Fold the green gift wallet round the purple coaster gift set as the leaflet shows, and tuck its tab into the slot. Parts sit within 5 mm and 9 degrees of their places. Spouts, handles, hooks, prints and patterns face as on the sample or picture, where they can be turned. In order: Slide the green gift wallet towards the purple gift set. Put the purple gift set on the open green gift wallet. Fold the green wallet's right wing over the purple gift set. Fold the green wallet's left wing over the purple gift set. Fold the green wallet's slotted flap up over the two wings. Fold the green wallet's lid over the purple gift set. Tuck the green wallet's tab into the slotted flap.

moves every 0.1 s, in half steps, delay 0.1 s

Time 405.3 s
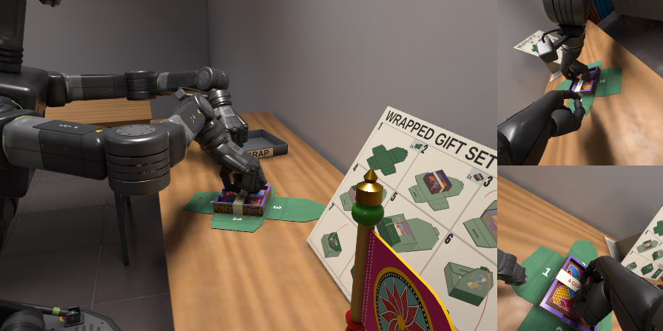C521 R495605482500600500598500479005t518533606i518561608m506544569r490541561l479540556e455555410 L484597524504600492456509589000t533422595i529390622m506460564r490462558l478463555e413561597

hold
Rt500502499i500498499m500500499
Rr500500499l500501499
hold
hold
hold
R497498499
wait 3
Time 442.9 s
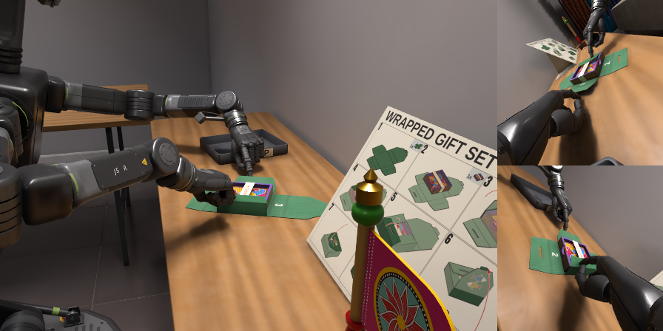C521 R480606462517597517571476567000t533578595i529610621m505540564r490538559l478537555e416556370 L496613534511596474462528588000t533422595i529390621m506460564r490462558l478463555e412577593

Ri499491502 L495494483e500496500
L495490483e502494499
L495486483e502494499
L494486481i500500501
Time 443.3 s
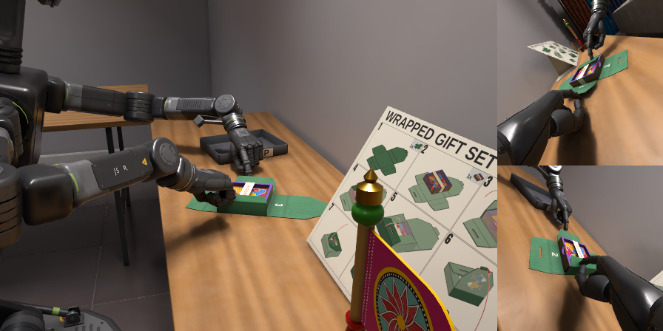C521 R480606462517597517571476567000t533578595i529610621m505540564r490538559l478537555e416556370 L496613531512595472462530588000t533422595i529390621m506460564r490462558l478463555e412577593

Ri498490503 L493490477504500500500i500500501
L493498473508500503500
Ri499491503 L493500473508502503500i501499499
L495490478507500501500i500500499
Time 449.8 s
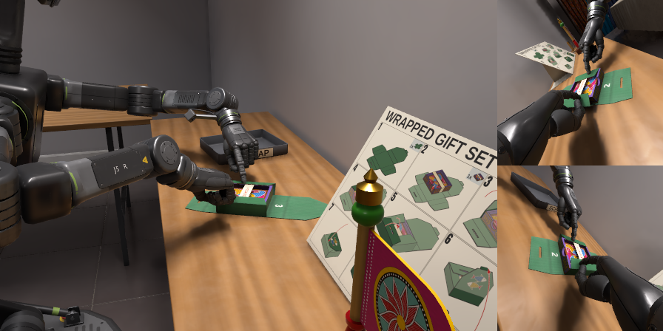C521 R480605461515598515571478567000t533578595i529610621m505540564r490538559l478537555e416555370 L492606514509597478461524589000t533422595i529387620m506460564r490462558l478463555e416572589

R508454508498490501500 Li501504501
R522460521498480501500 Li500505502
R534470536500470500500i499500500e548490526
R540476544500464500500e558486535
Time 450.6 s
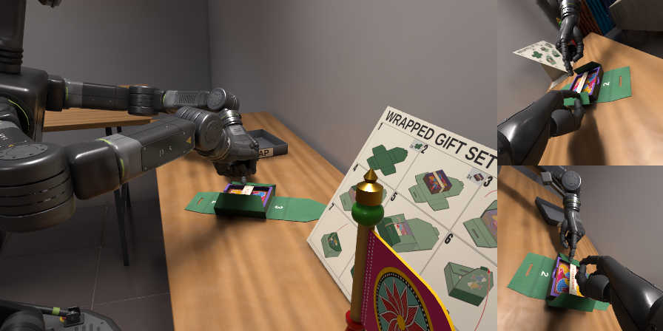C521 R491594471510598518545480587000t533578595i529610621m505540564r490538559l478537555e431552379 L492607513509597479461523589000t533422595i530385619m506460564r490462558l478463555e416571588

R537480543500466500500 Li500509504
R527484534500472500500 Li499511504
R515488520500484500500 L496508500
R506494508
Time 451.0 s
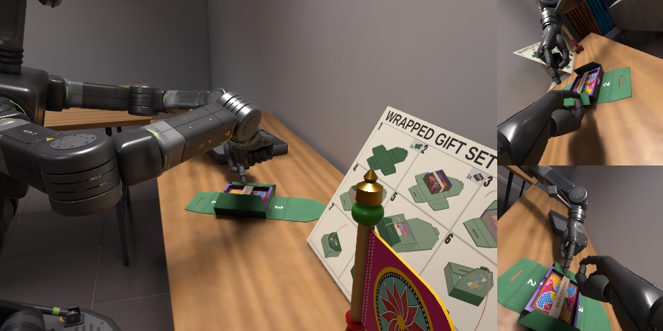C521 R499590480504598520523479595000t533578595i528610621m505540564r490538559l478537555e442553389 L492607513509597479462523589000t533422595i530386620m506460564r490462558l478463555e416571588

R499498503499498498500 Li499512504
Li500513504
Li500513504
Li500514504
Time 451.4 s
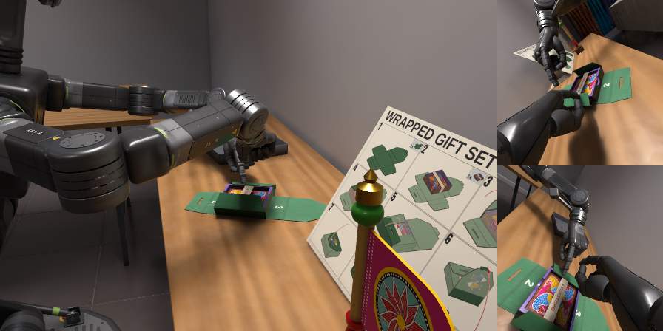C521 R500589481504598520520479596000t533578595i528610621m505540564r490538559l478537555e443553391 L492606513509597478462523589000t533422595i529387620m506460564r490462558l478463555e416571588

Rt500490511i499504498m500500506r500500501 Li500514504
Rt498459529i497511493m500510530r499500518l501498507 Li500515504
Rt489416526i494516489m499542549r497523548l499506534
Rt484408505i494514489m498578538r494571551l495542549
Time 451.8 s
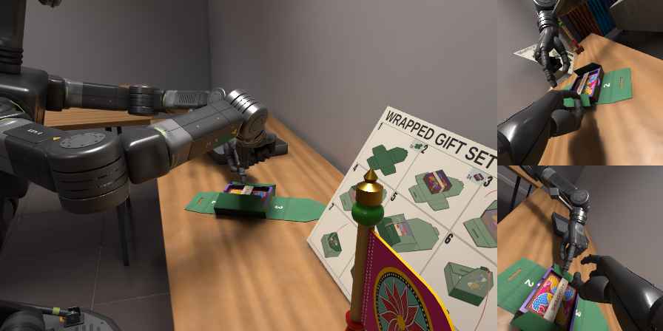C521 R500589481504598520520479596012t532553617i526617617m507544585r490536571l478535560e443553391 L492606513509597478461523589000t533422595i529388620m506460564r490462558l478463555e416571588

Rt486429486i496509492m497574514r498592523l490585523 Li500515504
Rt493462482m501544496l493580492 Li500515505
Rt498484489m501519493
Rt498494495m501509495r501507495 Li500516505
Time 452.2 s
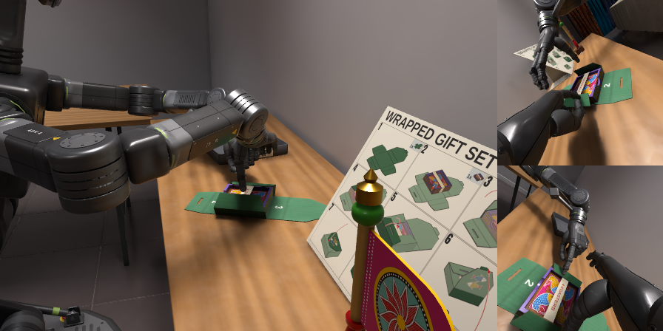C521 R500589481504598520520479596096t517467610i521629607m503623612r487627607l469619590e443553391 L492606513509597478461524589000t533422595i529389621m506460564r490462558l478463555e416571588

Rt500498498l500503496
hold
R500498500502500499500t497500499 Li499517505
R500504494506500500500t498500499
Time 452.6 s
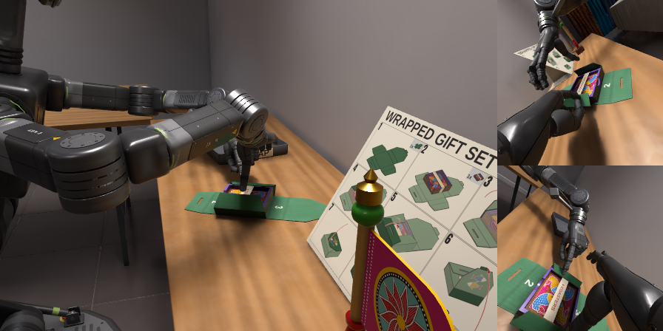C521 R500589481504598520520479596096t517463607i521629607m504630608r488631605l469625583e443553391 L492606513509597478461524589000t533422595i529389621m506460564r490462558l478463555e416571588

R498512484510502498500t499500499
R496524476514502496500 Li499517504
R497536473517502495500
R498544486514500498500 Li499517504
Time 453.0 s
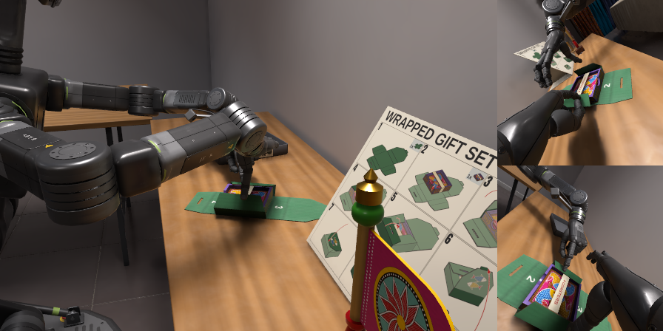C521 R500593477506596528520472594096t515464606i521629607m504630608r488631604l469625583e440555388 L492606513509597478461524589000t533422595i529390621m506460564r490462558l478463555e416571588

R501542502508500499500 Li500517504
R504530520498500501500 L497512503
R504518531490500502500e523492525 L498510501
R506512534482500503500 L498508496507502501500
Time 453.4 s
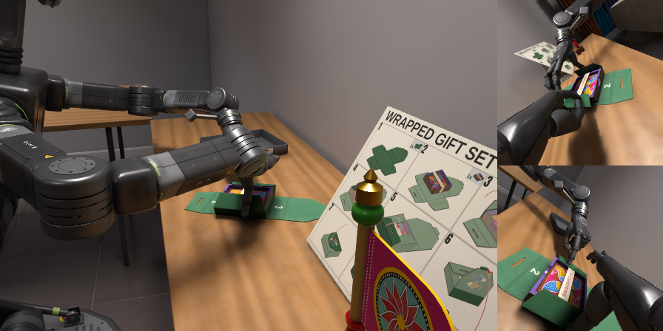C521 R501601478506595531520468593096t515464606i521629607m504630608r488631604l469625583e439560386 L492606512509597478461524589000t533422595i529391621m506460564r490462558l478463555e416571588

R504508531477500503500 L496508491
R502508521478500505500 L495508487
R501504513484500502500 L492510486i500512503
R500502504 L492514486
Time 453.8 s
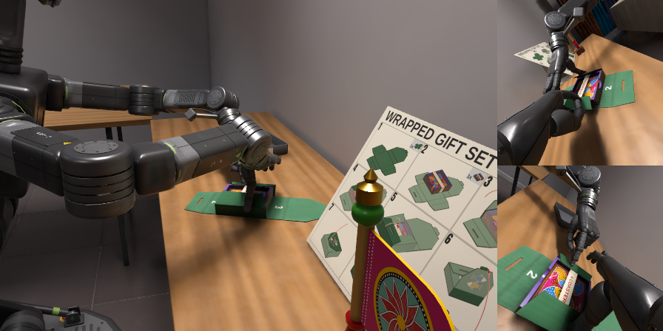C521 R502603483503598517521482596096t515463606i521629607m504630608r488631604l469625583e445556393 L492605511509597478461524589000t533422595i528397623m506460564r490462558l478463555e417571587

L492516486i501507502
R498498501500500500500 L491520489i502506502
hold
Li503505502
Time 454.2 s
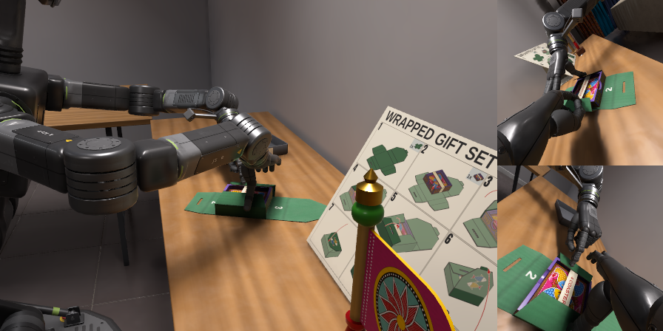C521 R502603483503599515521484596096t515463606i521629607m504630608r488631604l469625583e446556394 L492605509510597477461525589000t533422595i526399624m506460564r490462558l478463555e417571587

hold
Li504503501
Li504502500
L495520493510504502500i504501500
Rt500501501 L495518493i504502500
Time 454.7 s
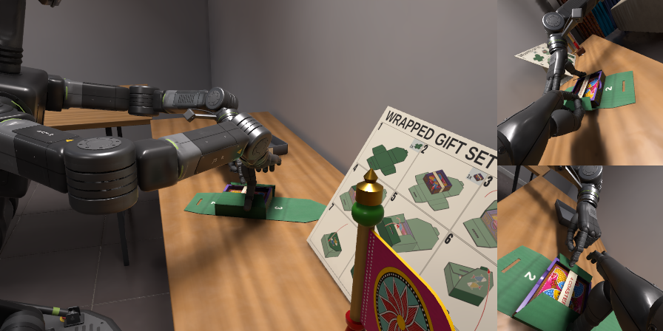C521 R502603483503599515521484596096t515463606i521629607m504630608r488631604l469625583e446556395 L492605510509597477461525589000t533422595i528397624m506460564r490462558l478463555e417571587

Li503501500
Li503500500
Li503498499
R498500501498500501500 L493514494i503498499
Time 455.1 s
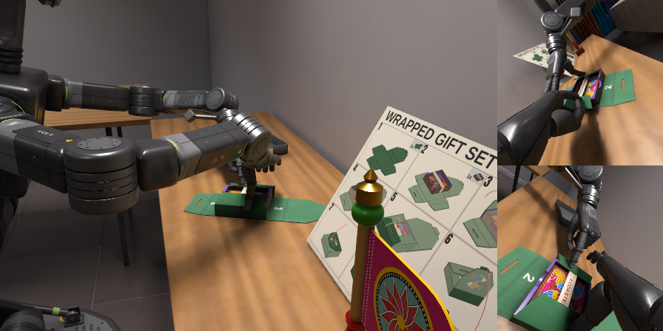C521 R502603483503599515521484596096t515463606i521629607m504630608r488631604l469625583e446556394 L492605510509597478462524589000t533422595i529395623m506460564r490462558l478463555e417571586

R498502501 L494512496i502498499
R499506503494500500500t501501501 L496510500i501499500
R499508503490500502500 L496508506507500501500
R499512503486500504500 L496504506
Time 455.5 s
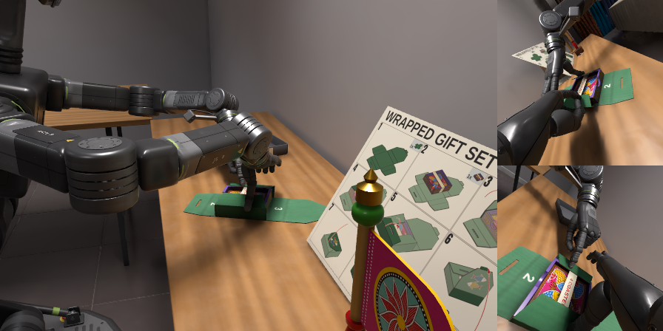C521 R502604483503599513521486597096t515463606i521629607m504630608r488631604l469625583e446555395 L492606510509597478462523590000t533422595i530390621m506460564r490462558l478463555e417571587

R498514501486500504500 L499500507i500502501
R496514502487500501500 L498494505
R496512500490500502500m500499501l500500501 L499490503i499503501e504484498
R497508499494500500500t500501500i500495504m500495504r500495504l501496505 L498486501i499503501
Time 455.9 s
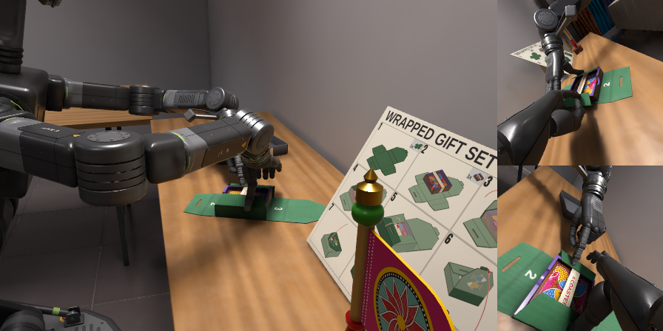C521 R502606483501600504521496598096t515463606i521629607m504630608r488631604l469625583e449554398 L492606511508598480462522590000t533422595i531388621m506460564r490462558l478463555e417571587

R497506497t501500500m500495504 L497486499i499503501
R497504497i500496504m500496504r500495504l502495506 L497490499i499503501
R497502497t500501501i500497503m500496504r500496504l501495505 L497494497
R497502497i500496504m500496504r500496504l501495505 L497496497i499502501
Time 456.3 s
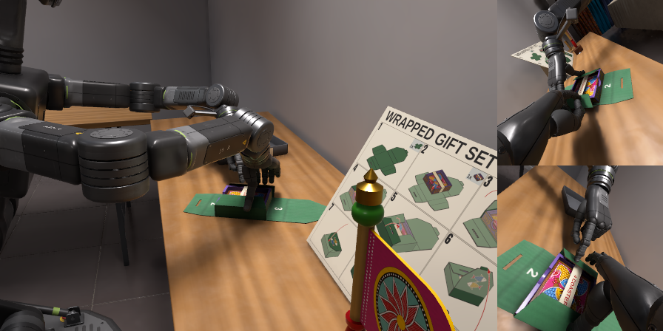C521 R502607482500600500521500598096t515463605i521625611m504625612r488626608l471620590e449553399 L491604511508598481462521590000t533422595i529391622m506460564r490462558l478463555e418568587

R497502497i500495504m500495504r500496504l501495504 L497496497i499501500
R497500497504500500500i500494504m500495504r500495504l500495504 L497494497i499500500
R496500495i500494504m500495504r500494504l500495504 L497494497
R498498494504500498500i500495504m500495504r500494504l500495504 L497492497i500499500
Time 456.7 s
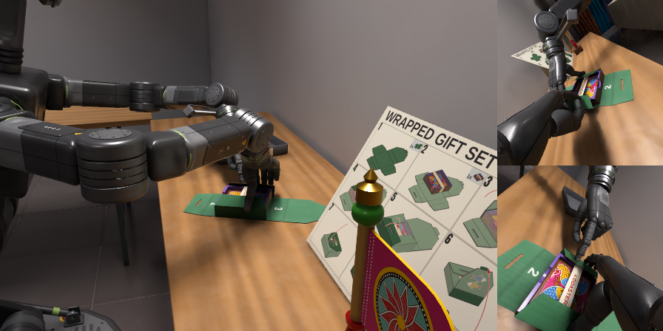C521 R501606482500600501521499598096t514463606i521619616m504620617r488621614l472613596e449554398 L491603510508598481462521590000t533422595i528392622m506460564r490462558l478463555e418568587

R498498494504500498500i500501500m500494504r500494504l500495504 L497488497500498500500i500499500
R498498494504500498500i500501499m500494504r500499500l500495503 L486484497503494501500
R498498494504500500500m500493503l500495503 L471484499506488504500
R496498495i500498500m500498500r500499500l500498502 L451484501509482507500
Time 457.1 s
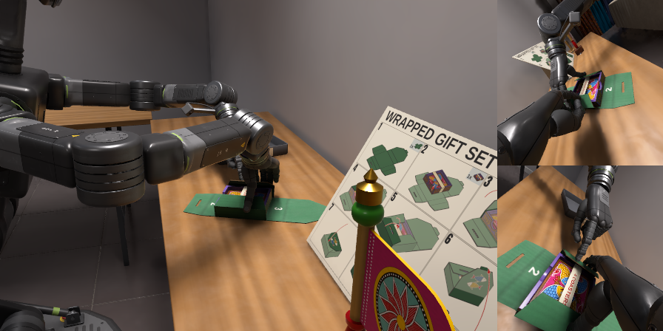C521 R501606481501600503521497598096t515463606i521618617m504613622r488615617l472607601e448554397 L490601509508598482460520590000t533422595i528391622m506460564r490462558l478463555e418567588

R497498497502500499500t500507506i500492504m500496500l500501500 L434484502513474510500
Rt500515510i500487505m500494500r500498501 L425482503515468511500e483442533
Rt501519512i500486505m500491501r500497501 L421482503518466512500
R497502499t500512505i500493502m500495501 L423486502517468515500
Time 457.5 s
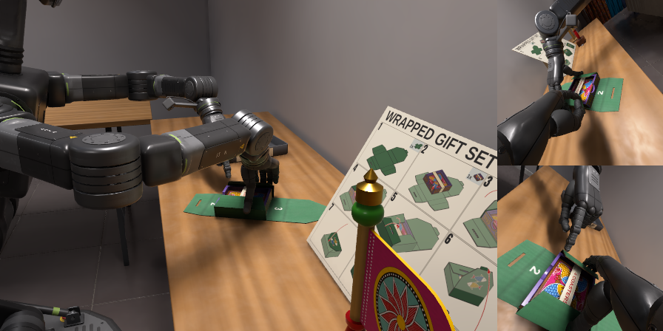C521 R501605480501600504520495598096t515467611i521611620m504609623r488614617l472605602e447554396 L479598510505600491445510583000t533422595i528391622m506460564r490462558l478463555e414558595

Rt500510505i500492504m500490504l500497502 L423494497517468515500
Rt499508504i500490504m500488503l500496502 L424502495515470515500
Rt499509504i500487504m500487502l500496502 L425510492512472514500
Rt499513504i500485505m500486501l500497502 L433516489510476513500e506476489
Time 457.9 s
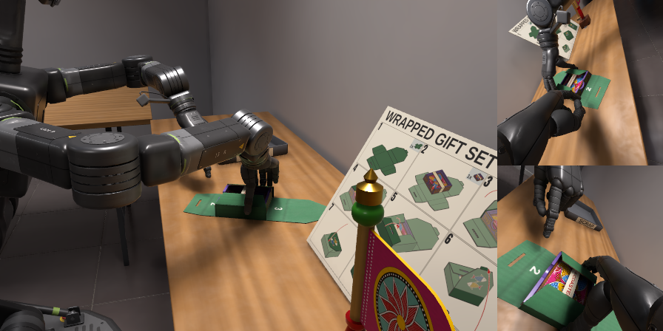C521 R501605480501600505520495598096t515478617i521606623m504606625r488612618l472603603e447554396 L463597510496600504428495569000t533422595i528391622m506460564r490462558l478463555e413549596

Rt499514504i499484505m500485501 L439518489510478513500e510480483
Rt498514504i499483505 L455514491508484510500
Rt498514504i499481505m500484501r500499501 L470512495505490507500
L485506500
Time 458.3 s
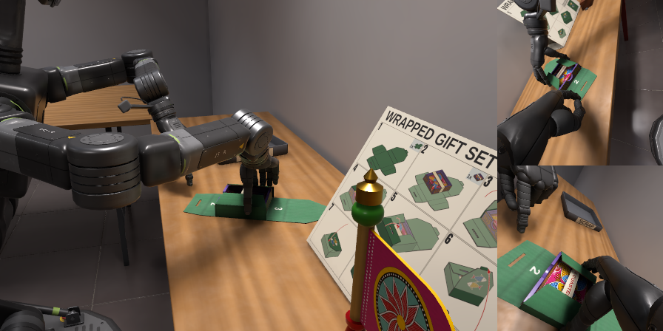C521 R501605480501600505520495598096t515479619i521607624m504606625r488612618l472600605e447554396 L451601508487599509419484557000t533422595i528391622m506460564r490462558l478463555e414545594

L494504500
Rt498513503r500498501
hold
hold
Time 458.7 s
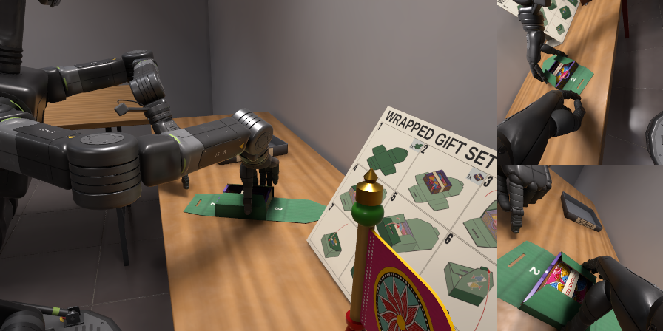C521 R501605480501600505520495598096t515479619i521607624m504605625r488610619l472599605e447554396 L449602508486599510418483555000t533422595i528391622m506460564r490462558l478463555e415546593

hold
Ri500479505m500483501r500499501
L497498499
hold
Rr500497501
hold
Rt498512503i499479505m501482502
Rt498513503r500494502
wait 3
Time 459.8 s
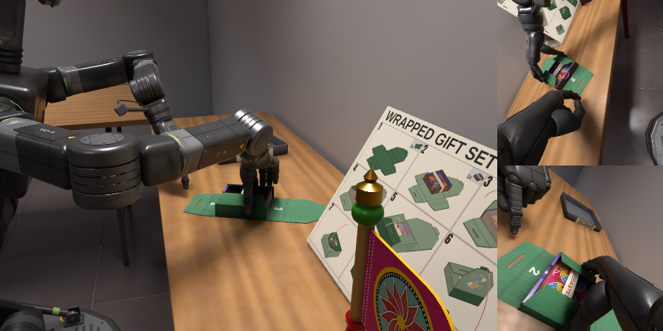C521 R501605480501600506520494598096t515478618i521606624m504604626r488605622l472599605e447554396 L449602508486599510418483555000t533422595i528391622m506460564r490462558l478463555e415546593

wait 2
L501506497500498500500
L501514493
L503520492500498500500
Rr500494501 L506520493
L509514496
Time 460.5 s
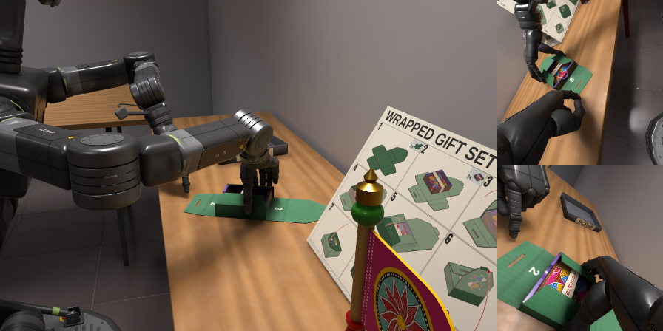C521 R501605480501600506520494598096t515478618i521606624m504604626r488605622l472599605e447554396 L449604506486599510418483554000t533422595i528391622m506460564r490462558l478463555e416547592

L510506498
L511500500
L511500500
L510498498
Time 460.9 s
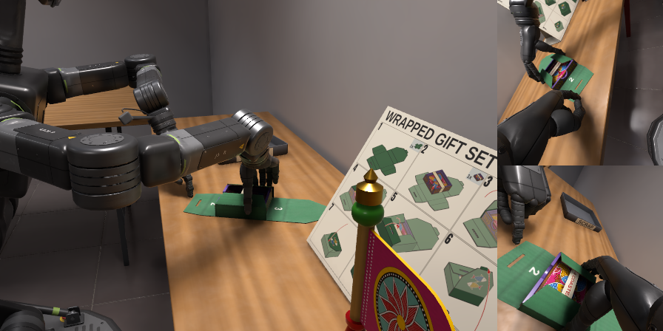C521 R501605480501600506520494598096t515478618i521606624m504604626r488605622l472599605e447554396 L452607506486599510418483554000t533422595i528391622m506460564r490462558l478463555e417549591

L506498500
Ri499481504m500484500r500493502 L504498500i500497499
hold
hold
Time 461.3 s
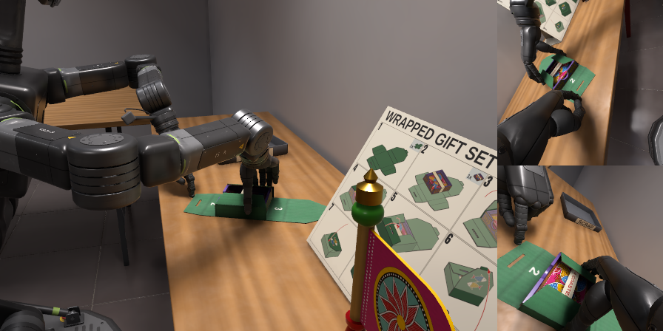C521 R501605480501600506520494598096t515478618i521606624m504604626r488605622l472599605e447554396 L453607505486599509418483554000t533422595i529394623m506460564r490462558l478463555e417549590

hold
R497506499498502501500 L501496502i500495498
L501494502i499494498
L503488501i499493497
L503482501
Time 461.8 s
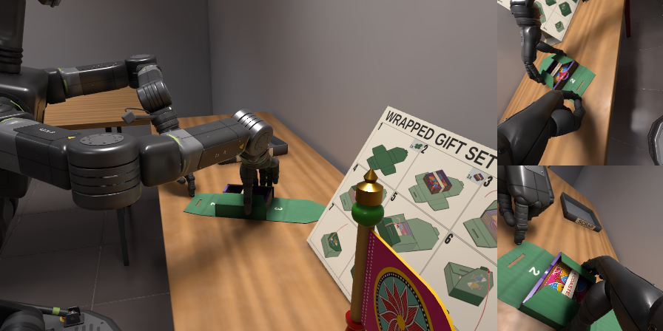C521 R501605480501600506520494598096t515478618i521605624m504604626r488605622l472599605e447554396 L453606505485598510418483554000t533422595i529394623m506460564r490462558l478463555e417549590

L504476500i500492497
L504474500i500491496
L506470500498498496500i500490496
L509468501497498493500
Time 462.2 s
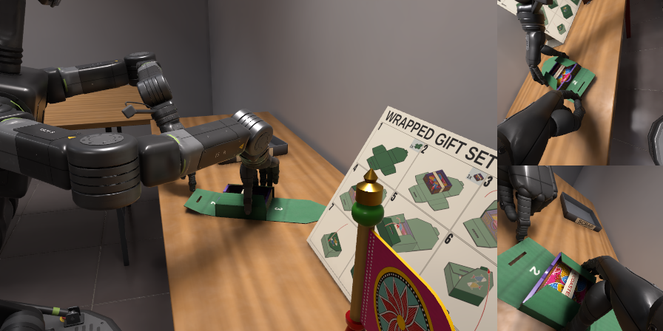C521 R501605480501600506520494598096t515478618i521605624m504604626r488605622l472599605e447554396 L454602505486598510418483555000t533422595i528394622m506460564r490462558l478463555e417547590

L515468500493498488500i500489496
L517472499489498483500i500489496
L517478499489500483500i500488495
L513486499492500486500e492498512
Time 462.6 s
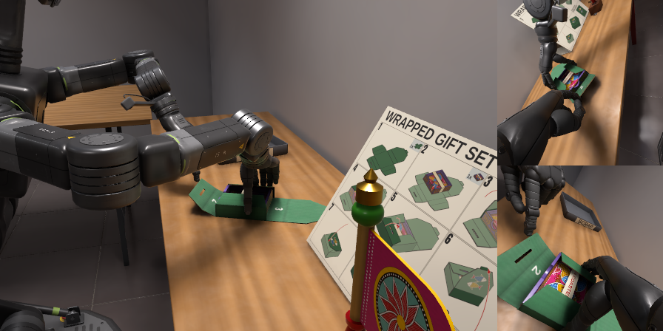C521 R501605480501600506521494598096t515478618i521605624m504604626r487604622l472599605e447554396 L457596505494600504417493555000t533422595i528392622m506460564r490462558l478463555e416545592

Li500497499
L501496502i500506503
Li500507503
Li500505502
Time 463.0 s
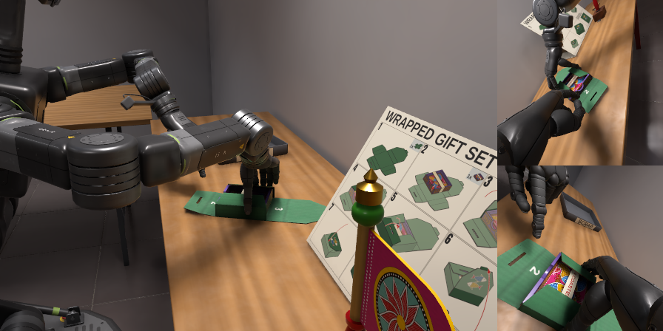C521 R501605480501600506521494598096t515478618i521605624m504604626r488604622l472599605e447554396 L458596504498600502416498555000t533422595i528387620m506460564r490462558l478463555e415545593

hold
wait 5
L490504502496500495500
L480514504494500492500
L469526509490500487500
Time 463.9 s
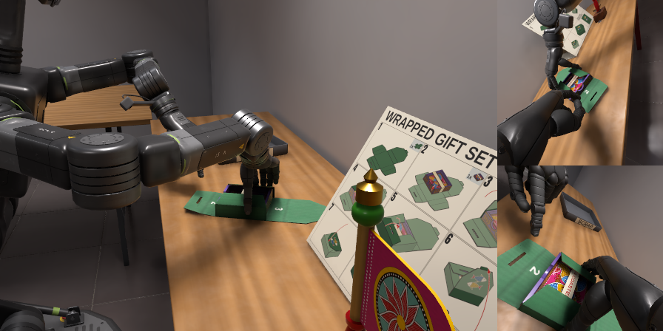C521 R501605480501600506521494598096t515478618i521605624m504604626r488604622l472599605e447554396 L458596505500600500416500555000t533422595i528390621m506460564r490462558l478463555e415545594

L463532511489500483500
L463538509488500481500
L468540507488500481500
L478544505489500483500
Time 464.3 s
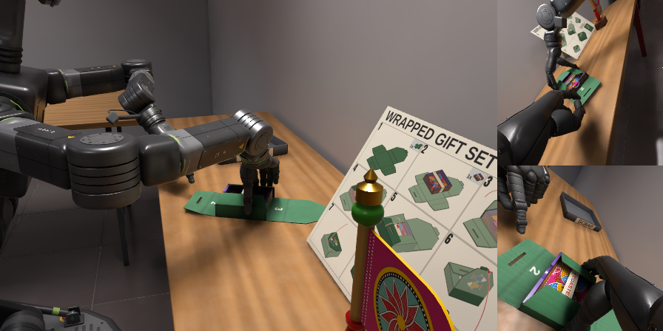C521 R501605480501600506521494598096t515478618i521605624m504604626r487604622l472599605e447554396 L451603506512599493417514554000t533422595i528390621m506460564r490462558l478463555e410553600

L486544504489500485500e480556519
L492540501492500486500e482552514
L498534501492500486500e484546509
L506522500e489532505
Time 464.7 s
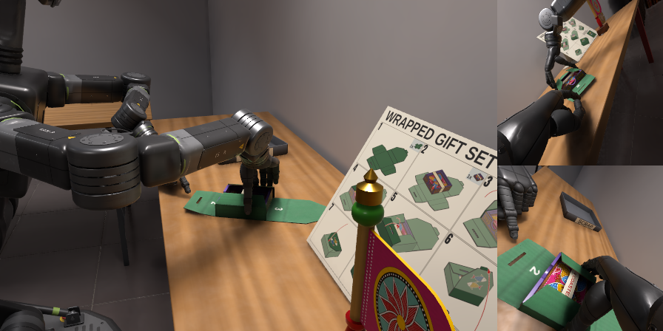C521 R501605480501600506521494598096t515478618i521605624m504604626r487604622l472599605e447554396 L450612506522596486419526553000t533422595i528390621m506460564r490462558l478463555e406565604

L514508498496500495500e497516499
L516498498
L514492498499500498500
Rt496514504i501482504r501494502 L513484499
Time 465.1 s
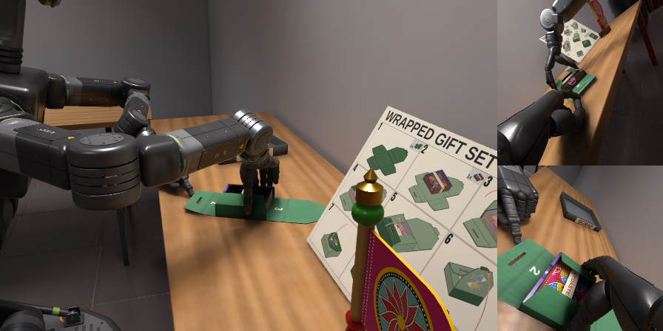C521 R501605480501600506521494598096t515478618i521605624m504604626r487604622l472599605e447554396 L452614505525595483420530552000t533422595i529391621m506460564r490462558l478463555e405569604

L513478499
L514476498
L517476499i499494498
L521484498
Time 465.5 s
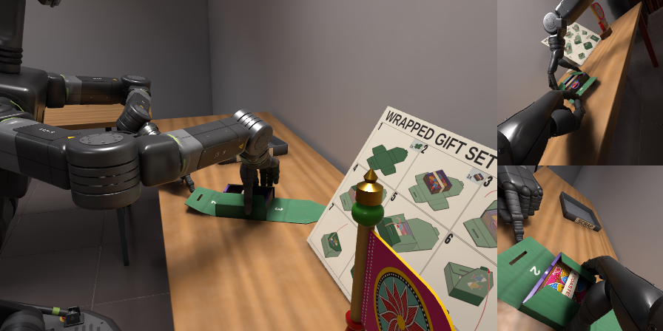C521 R501605480502600506521494598096t515477618i521605624m504604626r488604623l472599605e447554396 L454610505526595483421531553000t533422595i530396623m506460564r490462558l478463555e406567604

L525494498501498502500
L524508494502498504500i499493498
L523514497i499495498
L521514498502500504500i499496498
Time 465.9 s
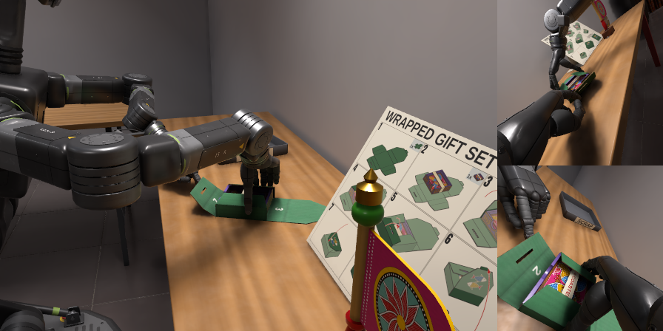C521 R501605480501600506521494598096t514477618i521605624m504604626r488604623l472599605e447554396 L459610504525596484420530552000t533422595i529388621m506460564r490462558l478463555e408565602

L521506498i499498499e511490489
L520496500500504500500i500499499
L519488503499508498500i500501500
L520484507499512498500
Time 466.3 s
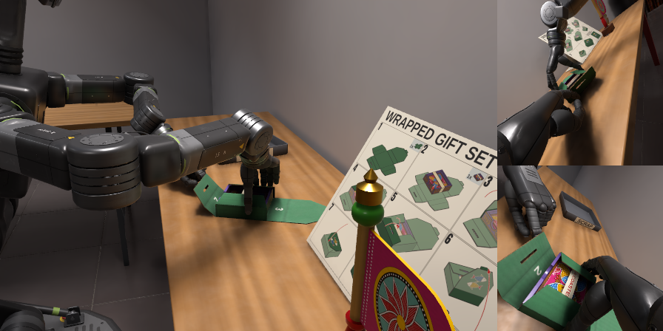C521 R501605480501600506521494598096t515478618i521605624m504604626r488605623l472599605e447554396 L464611504524596484421529554000t533422595i528387620m506460564r490462558l478463555e410564600

Rt498514504i500482504r500495501 L524484510498516496500
L524486512497520497500i500501501
L522488512497522497500
L522488512497522497500
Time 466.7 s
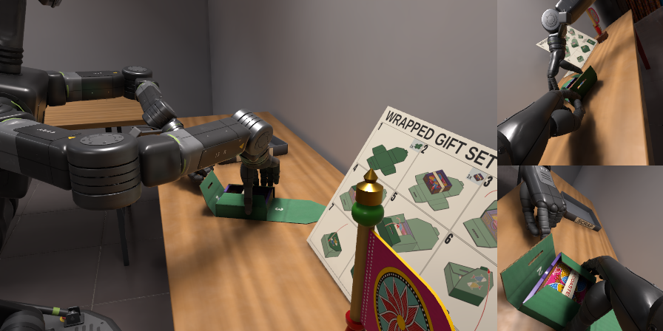C521 R501605480501600506521494598096t515477618i521605624m504604626r488605623l472599605e447554396 L468608505523595480429531563000t533422595i529390621m506460564r490462558l478463555e409559602

L522486512497522499500
L524482512497522499500
L524478512499522498500i498498499e508426482
L525478509500520500500i498497499e506456484
